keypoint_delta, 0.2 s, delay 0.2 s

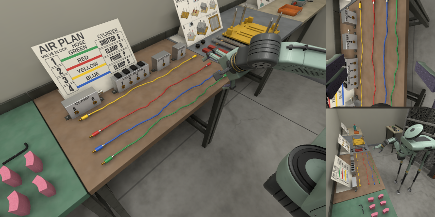R 195 409 555, -20 73 65, 52 65 -56, 120. Base. Camera 608, -2 74 67, 100 2 0

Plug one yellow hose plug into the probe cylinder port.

R500501501499500500499499499 B603459527
